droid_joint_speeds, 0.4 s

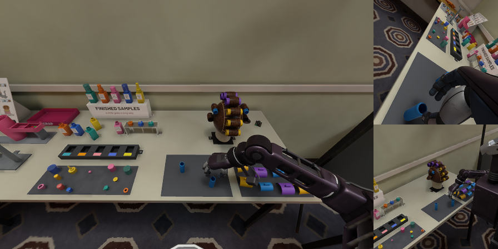R joints 43 57 -51 126 79 -66 -18, 383 -107 857, 0 0 -100, 27 96 0, 26, tips 12 20 104, 20 58 105, 5 59 105, -8 34 55, -18 33 50. Torso joints 609. Base. Head 0 42. Camera 135 -3 1337, 74 -1 -67, -1 -100 0

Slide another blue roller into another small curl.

[-0.01, -0.01, -0.02, -0.03, -0.01, 0.00, -0.01, 0.68, 0.000, 0.000, 0.000, 0.000, 0.000, 0.000, 0.000, 0.000, 0.000, 0.000, 0.000, 0.000, 0.000, 0.000, 0.000, 0.000, 0.000, 0.000, 0.000, 0.00, 0.00]
